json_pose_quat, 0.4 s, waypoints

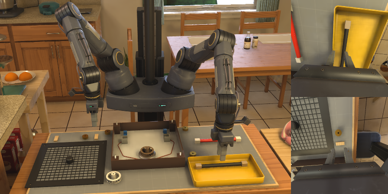R 404 -249 848, 0 0 -100, -100 -6 0, 28. L 610 276 812, 0 0 -100, 100 8 0, 30. Base. Camera 1688 1 1592, -90 -2 -44, -1 100 -2
{"right": {"position": [0.404, -0.249, 0.848], "rotation": [0.002, 0.729, -0.684, 0.000], "gripper": 0.028}, "left": {"position": [0.610, 0.276, 0.812], "rotation": [0.000, 0.678, 0.735, 0.000], "gripper": 0.030}, "base": [0.000, 0.000, 0.000]}

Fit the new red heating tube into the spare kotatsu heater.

{"left": {"position": [0.446, 0.294, 0.817], "rotation": [0.000, 0.678, 0.735, -0.001]}}
